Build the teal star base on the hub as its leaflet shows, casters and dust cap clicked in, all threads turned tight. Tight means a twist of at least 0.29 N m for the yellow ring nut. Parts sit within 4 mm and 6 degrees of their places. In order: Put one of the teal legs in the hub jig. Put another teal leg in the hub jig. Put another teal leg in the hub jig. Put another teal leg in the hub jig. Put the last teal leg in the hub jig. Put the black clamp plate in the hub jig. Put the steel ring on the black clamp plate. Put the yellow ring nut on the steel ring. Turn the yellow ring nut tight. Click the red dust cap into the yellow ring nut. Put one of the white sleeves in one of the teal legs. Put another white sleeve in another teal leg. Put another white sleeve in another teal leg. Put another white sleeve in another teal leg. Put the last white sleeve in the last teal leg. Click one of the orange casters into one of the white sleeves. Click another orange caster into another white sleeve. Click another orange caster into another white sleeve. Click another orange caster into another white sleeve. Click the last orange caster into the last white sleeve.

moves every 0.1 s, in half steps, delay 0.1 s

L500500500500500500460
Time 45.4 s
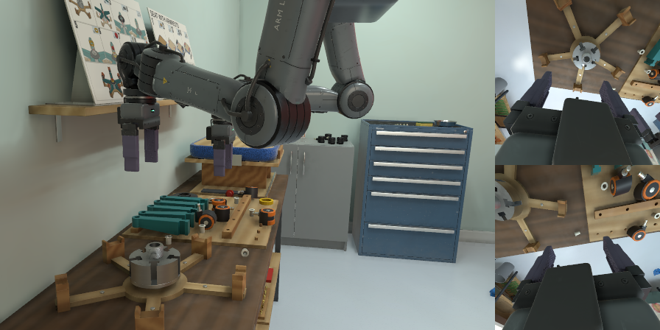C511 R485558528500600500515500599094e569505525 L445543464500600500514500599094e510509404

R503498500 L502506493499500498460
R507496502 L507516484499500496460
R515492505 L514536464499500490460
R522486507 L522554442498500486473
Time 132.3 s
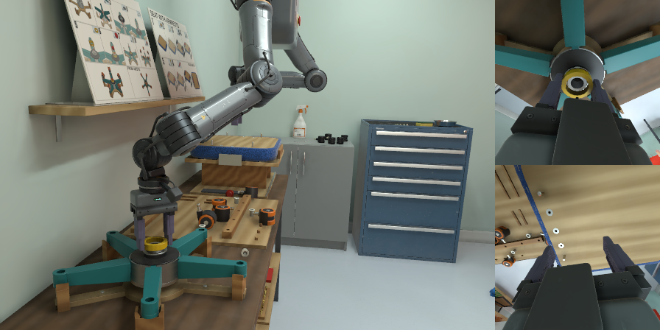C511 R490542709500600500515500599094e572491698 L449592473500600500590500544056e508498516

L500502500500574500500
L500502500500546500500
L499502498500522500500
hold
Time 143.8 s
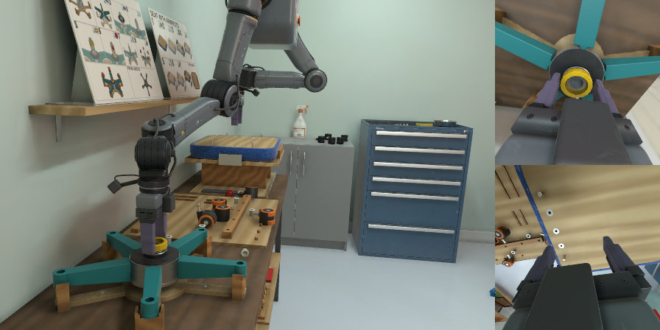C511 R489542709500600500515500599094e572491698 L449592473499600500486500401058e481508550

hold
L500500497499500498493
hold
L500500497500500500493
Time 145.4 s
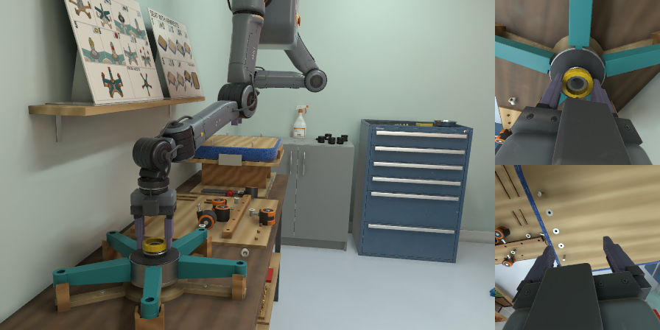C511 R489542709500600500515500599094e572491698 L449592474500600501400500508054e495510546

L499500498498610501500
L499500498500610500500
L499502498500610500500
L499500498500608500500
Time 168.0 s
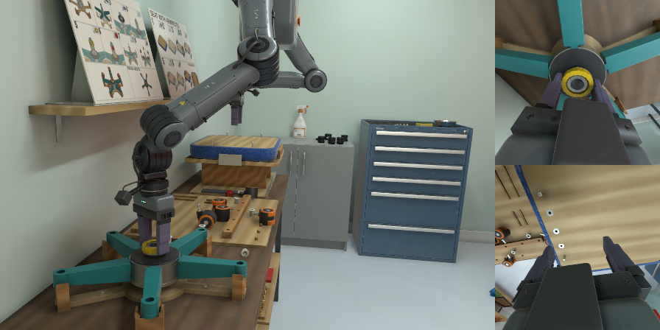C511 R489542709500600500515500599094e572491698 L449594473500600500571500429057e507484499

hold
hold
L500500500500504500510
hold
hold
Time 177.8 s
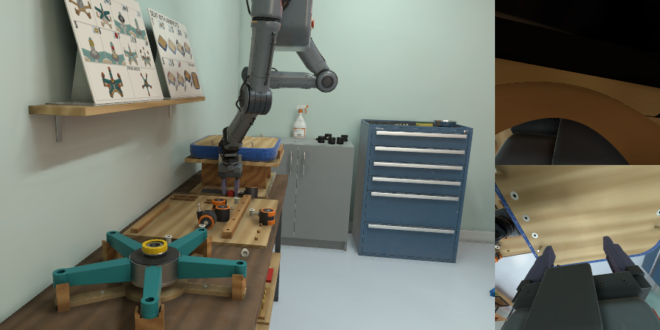C511 R504542723500600500515500599094e586491713 L485613669502599513599500487042e507510589

L500508500
L500514500500500500460
L500510500500500500460
L500504500500500500460
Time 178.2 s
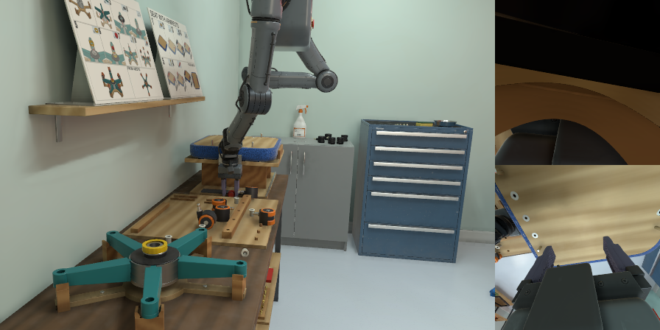C511 R504542723500600500515500599094e586491713 L485614669502599513599500487042e507510590

hold
L499500498500500500460
hold
hold
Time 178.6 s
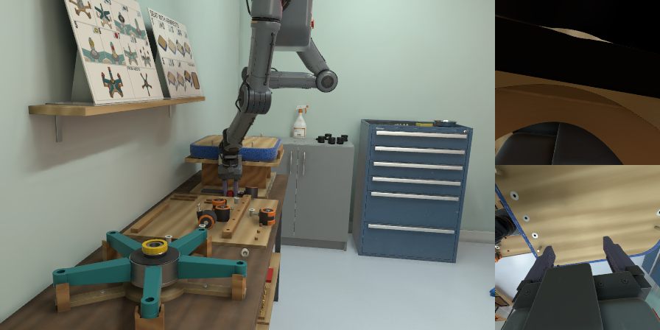C511 R504542723500600500515500599094e586491713 L485615669502599513599500487032e507510590

hold
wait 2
L500486500
L500468500
L497460497
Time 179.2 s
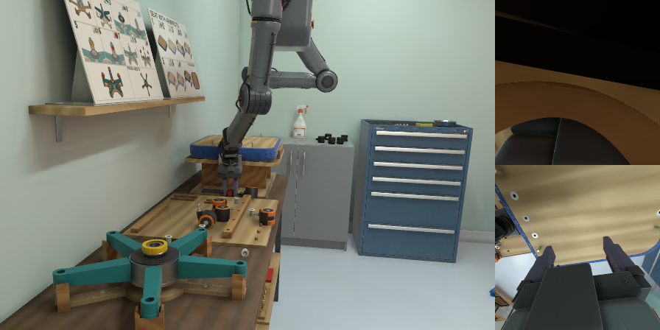C511 R504542723500600500515500599094e586491713 L485612669502599513599500487032e507510589

L488456492
L466458476504500499500
L448462458509500498500
L433468437514500498500
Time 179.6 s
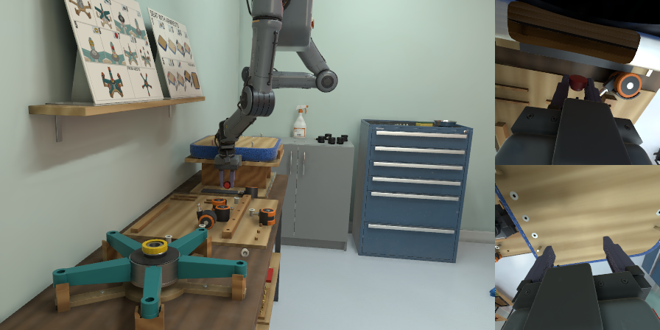C511 R504542723500600500515500599094e586491713 L480603666502599515599500487032e509511582

L425472425517500498500
L424478415519500497500e522498452
L429486411519500497500
L436494407519498497500
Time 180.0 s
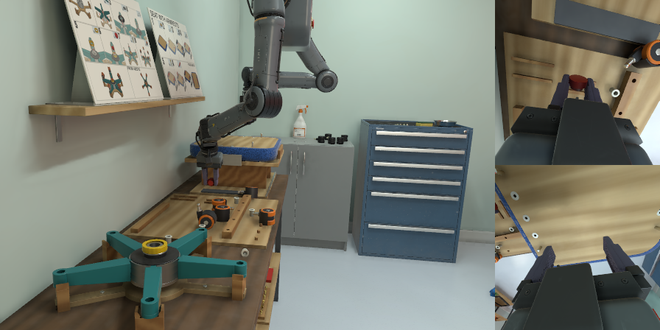C511 R504542723500600500515500599094e586491713 L464597648503596528599500487032e513511570

L441500400520498496500
L451510397520500496500
L460516395520500496500
L473526394520500496500
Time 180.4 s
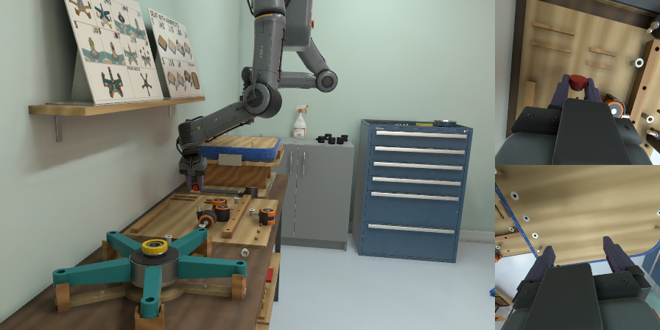C511 R504542723500600500515500599094e586491712 L453598625505590542599500488032e512510560

L482532399519500497500
L492534423516500497500
L501534449511500498500
L503534476
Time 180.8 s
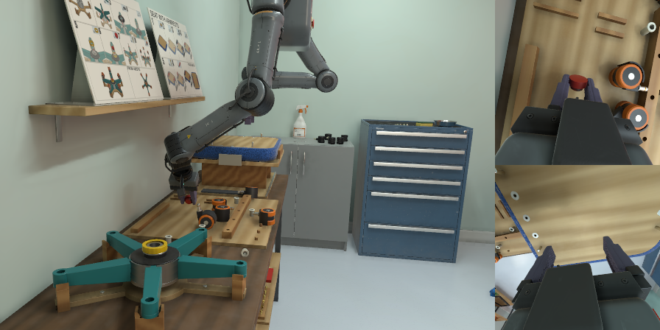C511 R504542723500600500515500599094e586491712 L450605606507584554599499488032e506507551

L503534492
L500526500
L498518501500500500516
L500510500
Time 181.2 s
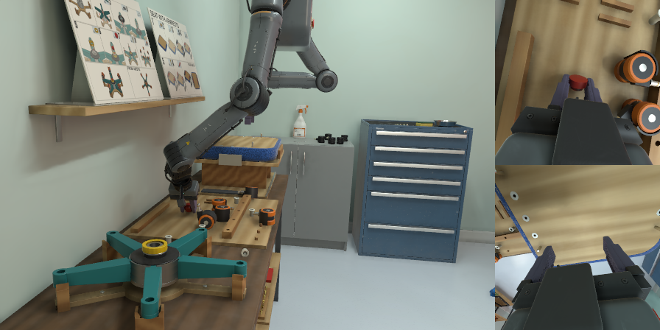C511 R504542723500600500515500599094e586491713 L451611604507583556599500488032e502507551

L500504500
hold
hold
hold
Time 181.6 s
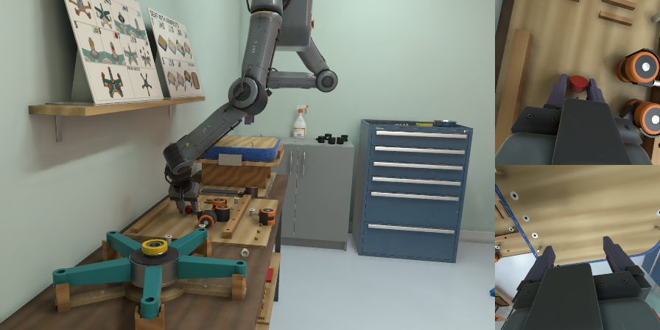C511 R504542723500600500515500599094e586491713 L451612604507583556599500488047e501507552

L500498500
L500492494
L499486490
L498480486
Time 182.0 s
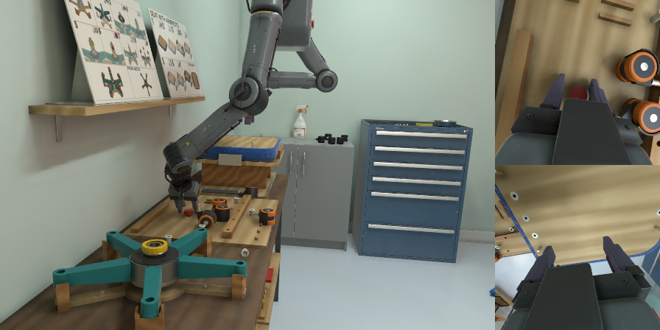C511 R504542723500600500515500599094e586491713 L451611603507583556599500488048e502507552

L498478486e516500489
L500480487e516500491
L499484490
L498490494
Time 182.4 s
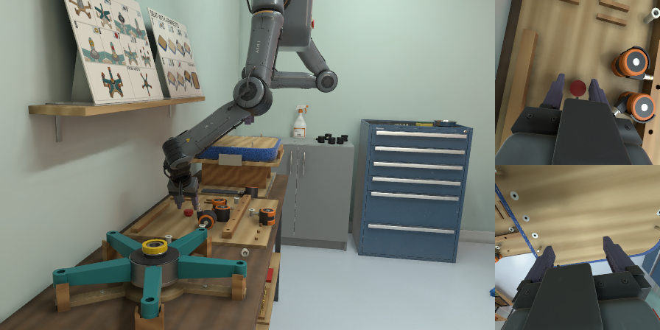C511 R504542723500600500515500599094e586491713 L450606600507583555599500488048e505507549

hold
L500500500
hold
hold
L500496497498498501500
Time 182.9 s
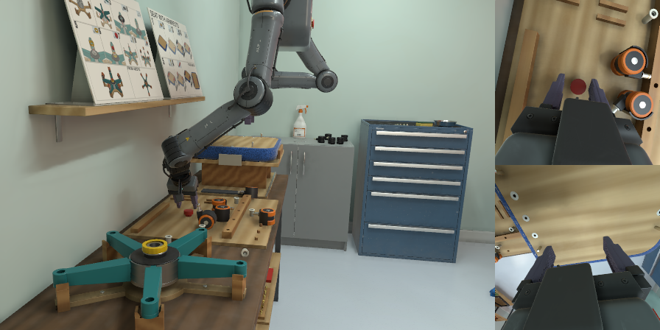C511 R504542723500600500515500599094e586491713 L450605600507583556599500488048e505506548

L498492494491496502500
L496496495473490502500
L493502498456482504500
L500504500442478503500
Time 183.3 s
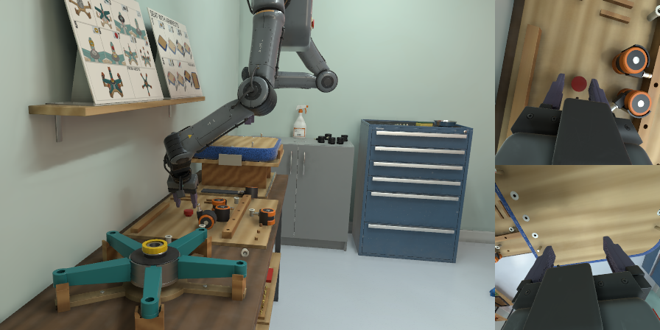C511 R504542723500600500515500599094e586491713 L449605599504588547600500492048e509507547

L507502496436474502500
L510498499450478500500
L511500498467486499500
L505500496482494500500
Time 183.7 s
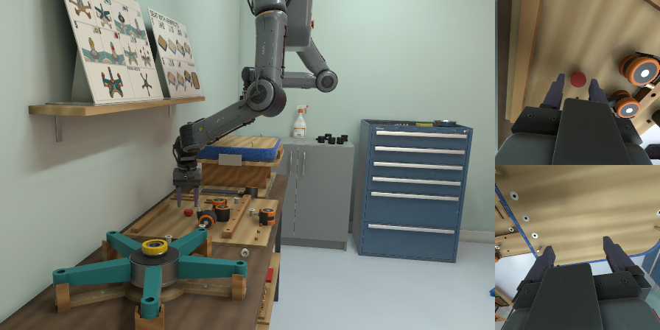C511 R504542723500600500515500599094e586491713 L451605599499600508600500509048e514508551

hold
hold
hold
L499514498
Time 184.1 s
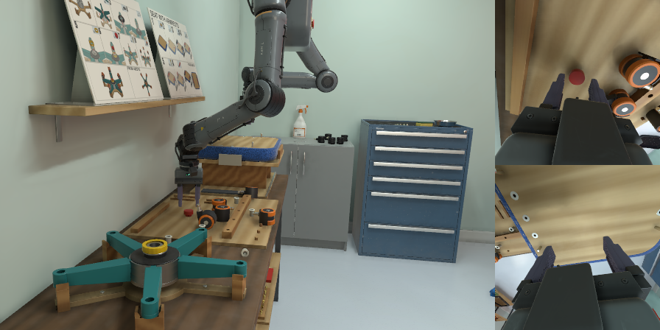C511 R504542723500600500515500599094e586491713 L451605598500600500599500512048e513508551

L499526498
L499530498
L499528498
L500516500
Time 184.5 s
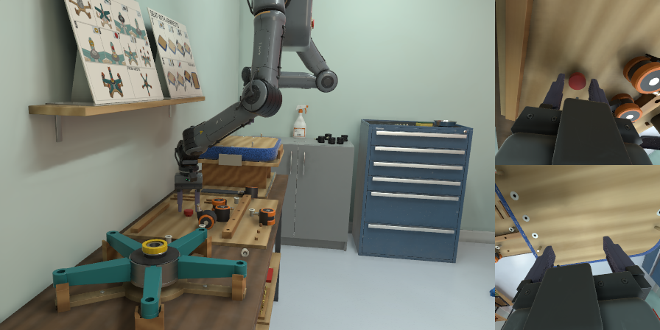C511 R504542723500600500515500599094e586491713 L451610598500600500599500512048e511508552

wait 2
L500500500500500500460
L500500500500500500460
L500500500500500500460
hold
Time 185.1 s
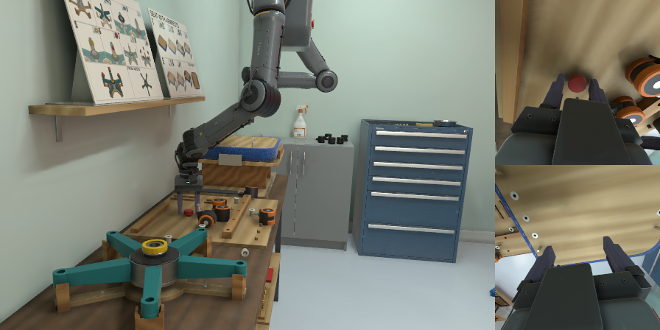C511 R504542723500600500515500599094e586491713 L451612598500600500599500512048e510508552

L500500500500500500466
hold
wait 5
L499484498
L498468494500496500500
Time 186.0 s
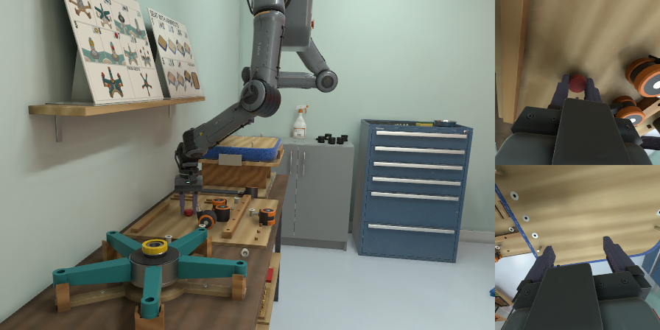C511 R504542723500600500515500599094e586491713 L451612598500600500599500512032e510508552

L490466477500482500500
L484470456502466499500
L474470430502446499500
L469470408500428500500
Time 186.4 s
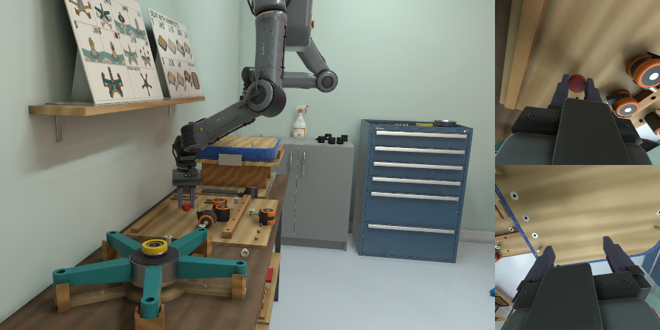C511 R504542723500600500515500599094e586491713 L449605593500600501597500525032e515508551

L469470393499420498500
L472472387499416498500e528506539
L476474383498412501500
L482476381498412501500
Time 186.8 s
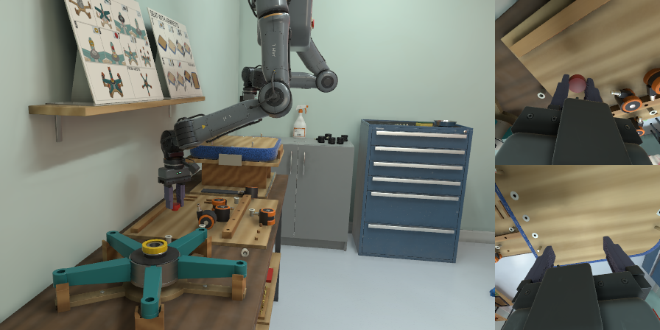C511 R504542723500600500515500599094e586491713 L443598570500600501566499575032e522509557

L484478380497414500500
L487478380499414498500
L491478379500412500500
L494478379498412501500
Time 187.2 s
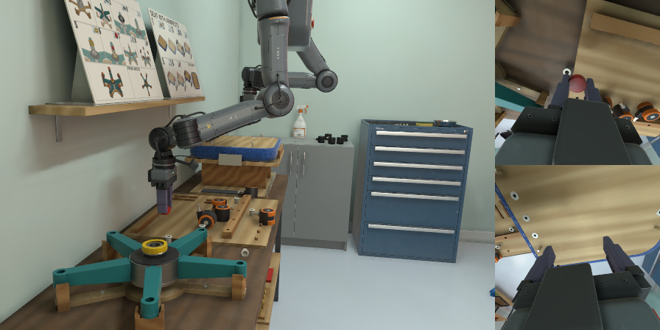C511 R504542723500600500515500599094e586491712 L440593543500600501504499600032e521510565

L498478378497412500500
L501480378497414500500
L505480377498414501500
L508480374498412501500
